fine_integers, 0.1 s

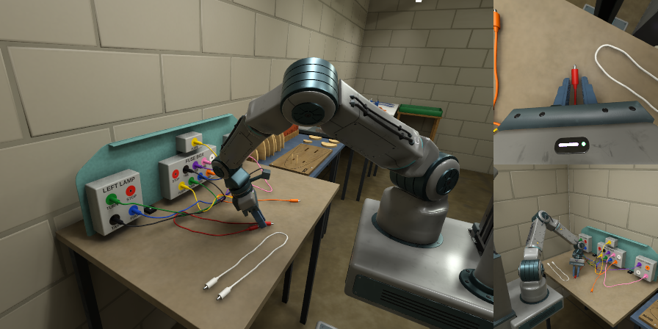R 444 62 16, -43 -26 -86, -51 86 0, 20. Base. Camera 173 723 492, 42 -83 -37, -88 -46 4
44422,6176,1578,7005,-25314,1875,2028,0,0,0

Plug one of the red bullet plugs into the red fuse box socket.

43832,5814,1421,6983,-25325,1843,2029,12,0,3
